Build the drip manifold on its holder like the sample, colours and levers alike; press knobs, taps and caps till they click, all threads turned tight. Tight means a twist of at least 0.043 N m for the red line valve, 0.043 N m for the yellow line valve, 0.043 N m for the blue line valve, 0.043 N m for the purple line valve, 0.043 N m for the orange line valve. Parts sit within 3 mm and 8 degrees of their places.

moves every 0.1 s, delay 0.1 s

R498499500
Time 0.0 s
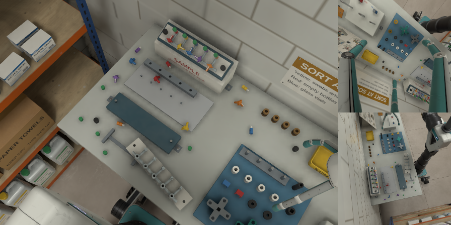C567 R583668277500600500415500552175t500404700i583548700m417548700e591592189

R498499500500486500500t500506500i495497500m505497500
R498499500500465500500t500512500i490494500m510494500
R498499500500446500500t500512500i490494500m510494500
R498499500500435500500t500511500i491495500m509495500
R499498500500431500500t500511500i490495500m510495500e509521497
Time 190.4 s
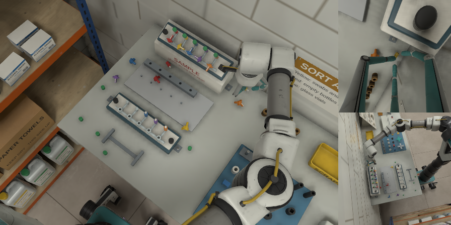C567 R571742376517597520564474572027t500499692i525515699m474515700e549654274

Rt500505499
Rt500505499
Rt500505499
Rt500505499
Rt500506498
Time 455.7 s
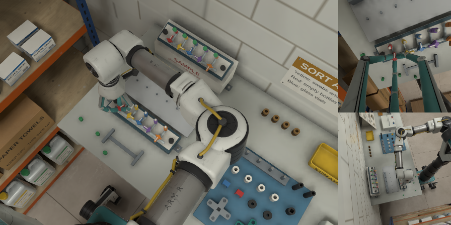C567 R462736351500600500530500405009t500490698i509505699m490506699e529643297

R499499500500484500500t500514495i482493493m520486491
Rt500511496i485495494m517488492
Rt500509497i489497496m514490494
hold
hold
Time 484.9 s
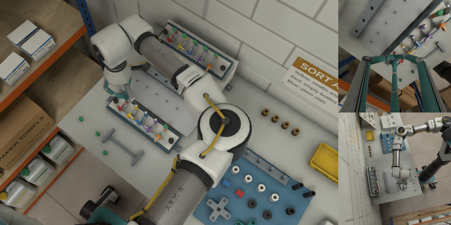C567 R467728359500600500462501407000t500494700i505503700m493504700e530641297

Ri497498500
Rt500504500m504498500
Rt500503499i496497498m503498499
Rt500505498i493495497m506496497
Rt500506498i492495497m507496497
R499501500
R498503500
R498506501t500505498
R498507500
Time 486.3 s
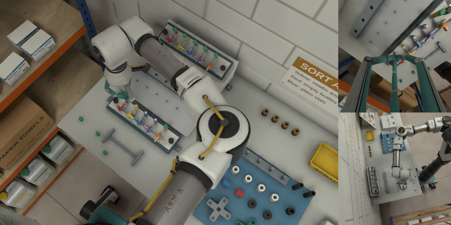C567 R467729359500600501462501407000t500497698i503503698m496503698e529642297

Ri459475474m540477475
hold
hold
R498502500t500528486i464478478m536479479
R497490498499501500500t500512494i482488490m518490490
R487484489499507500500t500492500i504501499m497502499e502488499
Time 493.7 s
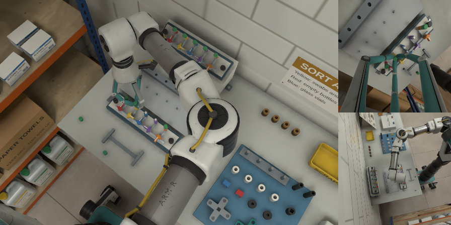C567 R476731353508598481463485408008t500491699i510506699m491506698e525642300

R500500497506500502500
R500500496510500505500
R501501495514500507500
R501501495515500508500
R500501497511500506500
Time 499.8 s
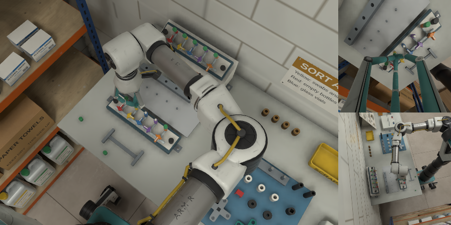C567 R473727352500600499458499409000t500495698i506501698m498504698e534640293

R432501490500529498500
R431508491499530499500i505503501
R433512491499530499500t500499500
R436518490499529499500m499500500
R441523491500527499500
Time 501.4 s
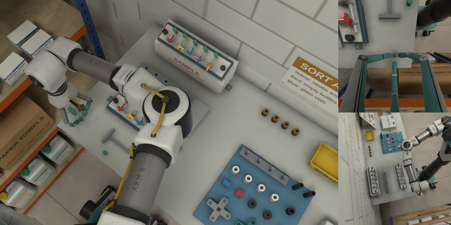C567 R427741345503600498408502460023t500482700i515509700m484509700e503649310

R499505500
R499511500
R499515500500500501500
R499515500
R500510499
hold
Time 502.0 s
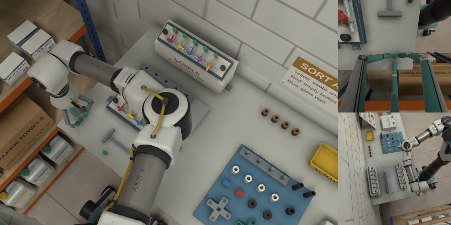C567 R427746345502600497408501460023t500482700i515509700m484509700e503652309

R499501499
hold
hold
Rt500505500i495497500m504497500
hold
Rt500505500m504497500
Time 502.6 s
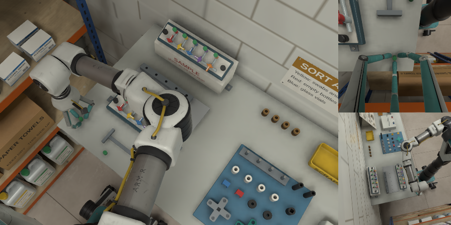C567 R427746345502600497408501460014t500487700i511506700m488507700e503652309

Rt500502499i497498499m503499499
Rt500507498i492495497m508496497
Rt500510496i487492495m513493495
Rt500511497i486492495m513492495
Rm513492495
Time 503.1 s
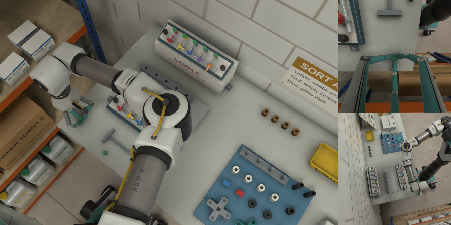C567 R427746345502600497408501460009t500490699i509505699m490506699e503652309

Rt500509497
Rm513493495
Rt500508497i488494495m512494496
Ri489494495m511494496
R499497500
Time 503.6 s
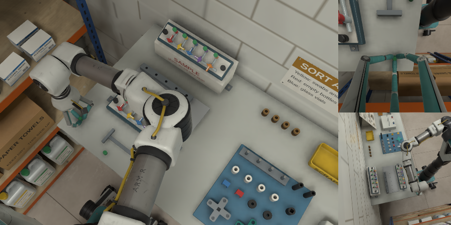C567 R427746345502600497408501460009t500490699i509506699m490506699e503652309

R502486500499501499500
R508472500i488493495m512493495
R522461500498503499500
R536458501497504498500t500508497i487493495m513493495
R550462502496506497500
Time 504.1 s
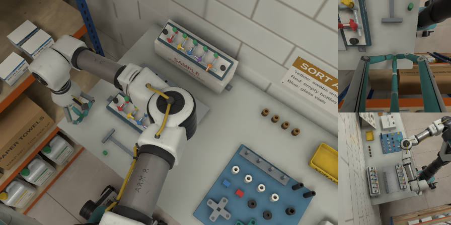C567 R433736345503600496407501462009t500490699i509506699m490506699e508646308

R557469502496507497500m514493495
R562478502495508497500
R565485502495508497500
R565490502495508496500
R565491502495508496500
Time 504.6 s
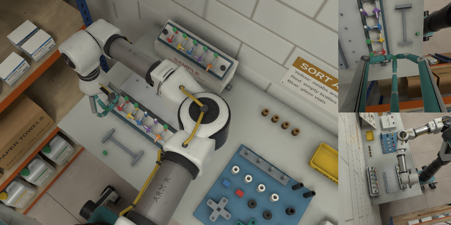C567 R461727346507599488404503473009t500490698i509506699m490506699e524640301

R561492503496507496500
R557495502496507496500
R545503502497505496500
R533509501497504497500
R518510501
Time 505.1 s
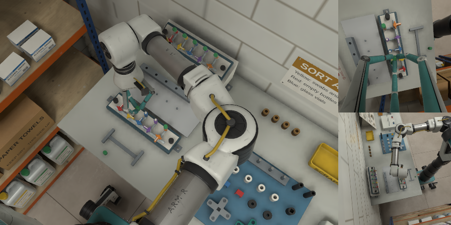C567 R482727347510598483402506481009t500490698i509506699m490506699e532638294

R508506500
hold
R499500499500500499500
hold
hold
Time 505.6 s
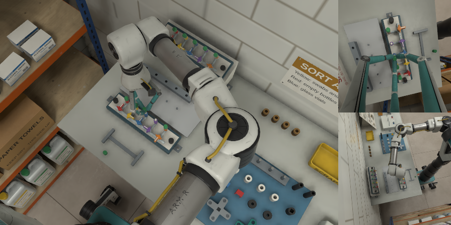C567 R484728347510598482402507482009t500490698i509506699m490506699e533639294

hold
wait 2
R500502500502500503500
R501505499503501505500
R501506499
R500505499
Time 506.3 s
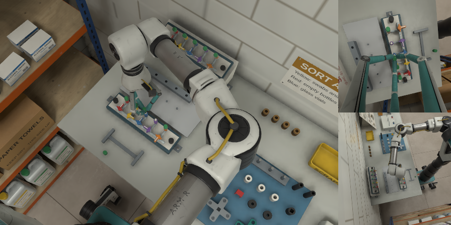C567 R484729347507598484402504482009t500490698i509506699m490506699e535641292

R499502499501500501500
R499501498
hold
R500501497501500501500
R501501496505500503500
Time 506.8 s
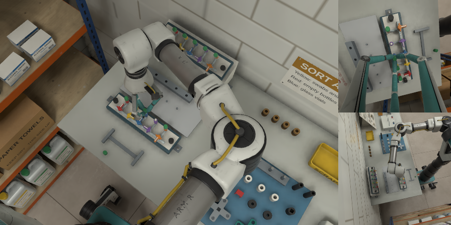C567 R484730347506599485402503482009t500490698i509505699m490506699e536641291

R501502495510500505500
R502502495514500507500m514492494
R501503494515500508500
R501503496511500506500
hold
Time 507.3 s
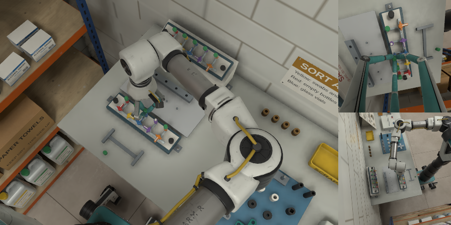C567 R484731346497600500402497482008t500490698i507506698m490506699e546642281

hold
hold
Ri490492496m513491494
hold
hold
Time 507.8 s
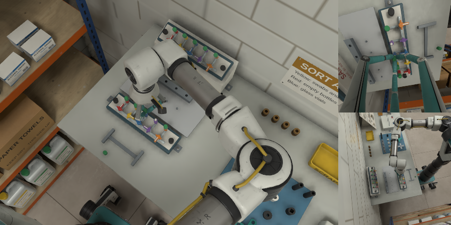C567 R484731347495600504402496482008t500490698i507506698m490506699e547643280

hold
hold
R498501497506500497500
R497499494512500495500
R497500491518500493500i491491496e514489483
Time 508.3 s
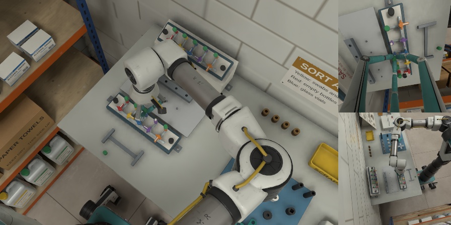C567 R484731346498600509402499482008t500489698i507506698m490506699e548642279

R496500491520500494500
R496501493515499495500
R497500496
R498500499503500499500
hold
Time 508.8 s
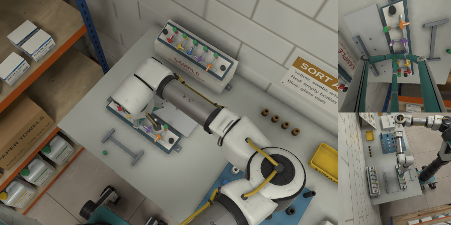C567 R484731345503596527402508482008t500489699i508504699m491505698e551639275

hold
hold
Ri490493496m512491495
hold
hold
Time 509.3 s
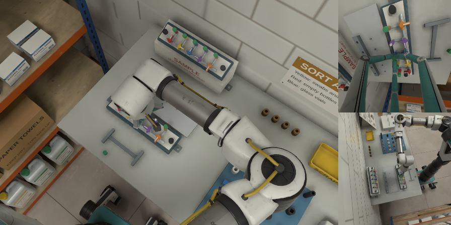C567 R484731345503596527402508482008t500489699i508504699m491505699e551639275

hold
R498499500501500500500
R498500500
R498501500
R499501500
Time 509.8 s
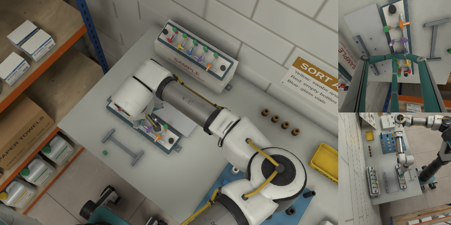C567 R484731345503596528402508482008t500489699i508504699m491505699e551640275

R499501501
R499500502m511490495
R500500502499500500500
R500500503495500502500
R501501504490500505500
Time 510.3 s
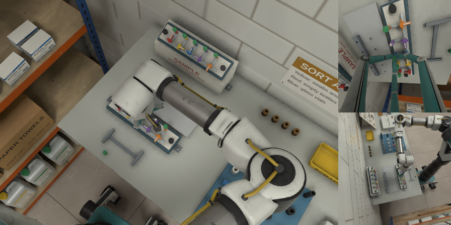C567 R484732346503596527402508482008t500489699i508505699m490505699e551640275

R501501505486500507500
R501502504485500507500
R500501503489500505500
hold
hold
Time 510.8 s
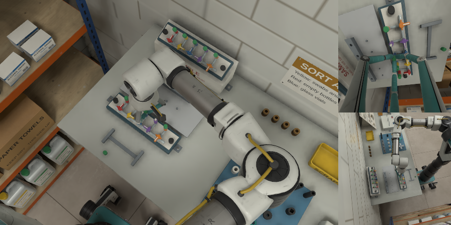C567 R484732346495599510402497482008t500489699i508505698m490505699e549642277

hold
Rt499510497i491492496m512491494
hold
hold
hold
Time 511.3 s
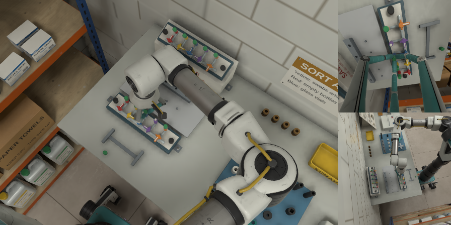C567 R484732346494599509402496482008t500489699i508505699m490505698e549643277

hold
R498502499502500500500
R498503499
R498503499502500500500
hold
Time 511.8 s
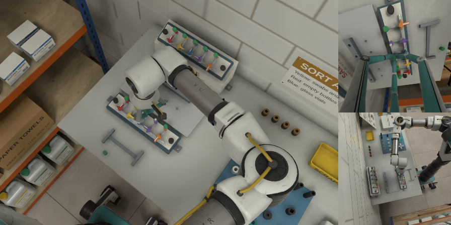C567 R484733346494599510402496482008t500489699i508504698m491504698e549643277

R498502500501500500500
hold
hold
hold
Ri492492497
hold
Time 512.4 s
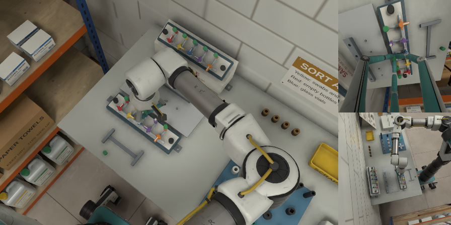C567 R484733346494599511402496482008t500489699i508504698m491504698e549643276

hold
Rt500505498i496496498m505496498
Rt500499500i499500500m500500501
Ri500501500m499500500
Rt500499500i501501500m499501500
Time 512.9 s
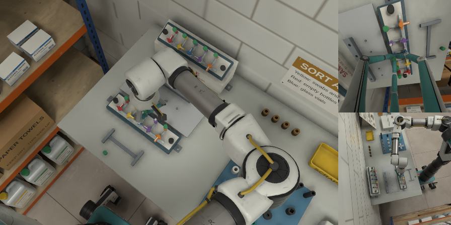C567 R484733346494599511402496482010t500487699i509505699m490505699e549643277

Rt500498500i502501500m498501499
Rt500497500i502501500m497501500
Rt500494500i507504500m495503500
Rm495503501
hold
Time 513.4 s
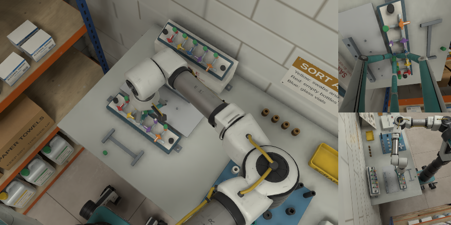C567 R484733346494599511402496482021t500482699i514508699m486507698e549643276

Rt500499501i503502501m498502501
Ri503502502
hold
Ri504503502
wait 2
R498491499t500506500i497499501m504498500
R498483499499500500500i497498501
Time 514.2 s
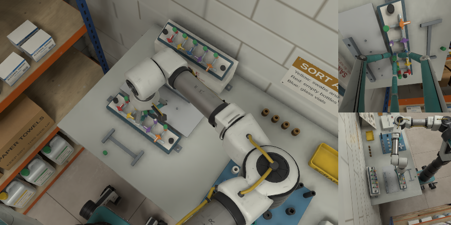C567 R484733346494599511402496482025t500481700i516509700m483510699e549643276

R499481501494500497500t500506500i495497500m504498500
R499487502489500494500t500506500i494497500m504497500
R498493502489500494500t500506500i495497500m504498500
Rt500506500i495497500m504498500
Rt500506500i495497500m504498500
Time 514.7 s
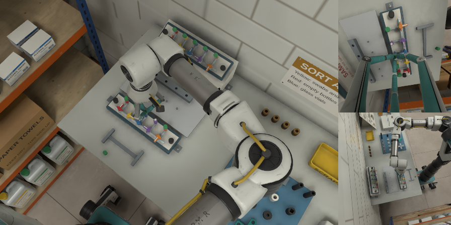C567 R484728346499600501402500482006t500492700i508505700m490506699e545639282

Rt500506500i495497500m504497500
Ri496497500m504497500
Rm504497500
Rt500503499m501499500
Rt500506497i492495496m505497497
Ri493495497m505497498
Rt500506497i492494496m506496497
Rt500506498
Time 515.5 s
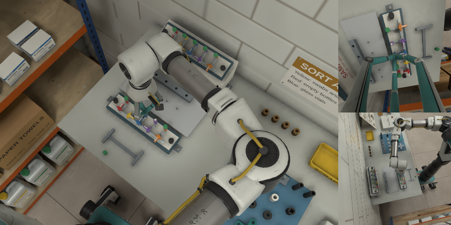C567 R484728346500600500402500482000t500496700i504503700m494503699e545639283

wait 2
R498502501i493495497
R498504501t500506498
R498506501
R498508501i493496497m506497498
R498510501t500517493i479488490m520489491
R498513500t500529486i465479479m534481481
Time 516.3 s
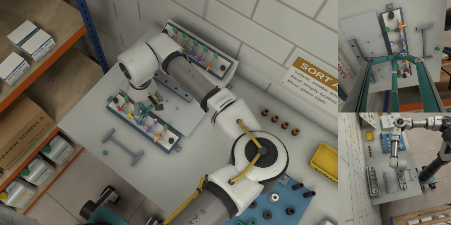C567 R484729346500600500402500482000t500496699i504503699m495503699e544640283

R498514500499500500500t500534482i457475473m540476474
R499516501t500534482
Rm539477475
hold
hold
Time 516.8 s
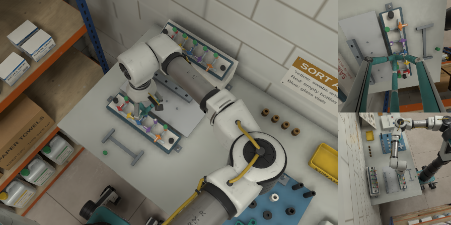C567 R484729346500600500402500482000t500497698i504503698m496503698e544641284

Ri458475474
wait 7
R499503500i459476475
R497491499t500524488i468481482m529483483e503492497
R489484492t500504497i491494495m508495495e502488498
R478479482500500499500t500488501i509504500m491505501e501485500
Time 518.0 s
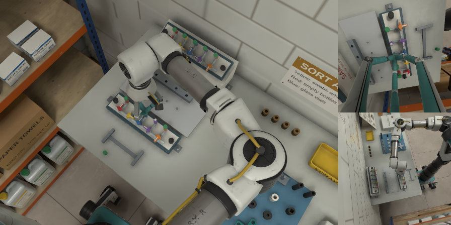C567 R484728346500600499402500482000t500496698i503503699m495503698e544639284

R464486468t500486501i512506500m489506501
R455499458
R450508454499499499500i506504501
R448513453i502501501
R449518455499499499500
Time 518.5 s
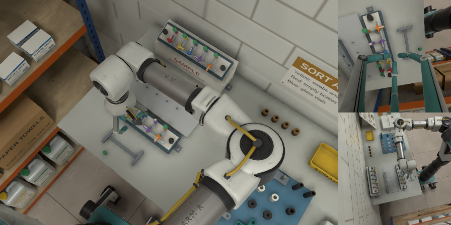C567 R467727330501600499402501482023t500483699i515509699m485509699e541638287

R453524458499500499500
R460532463
R467536470
R478528480499500500500
hold
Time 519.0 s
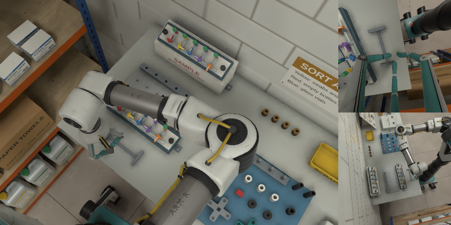C567 R452739316503600499402502482023t500483699i516509700m485509699e533646294

hold
R498501499
hold
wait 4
R499506500
R499512500
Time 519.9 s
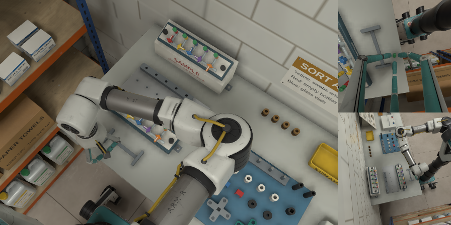C567 R451741315502600498402502482023t500483699i516509700m485509699e532647294

R499517500
R499516500
hold
R498505500
hold
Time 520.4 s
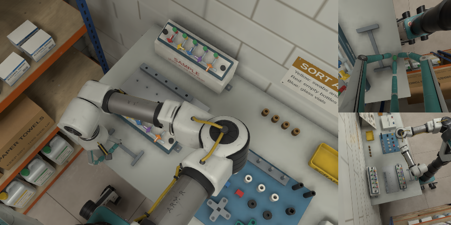C567 R451746315502600498402502482023t500483699i516509700m485509699e532651294

hold
hold
Rt500502500i497498500m502499500
Rt500504500i495497500m504498500
hold
Rt500504500i496498500m504498500
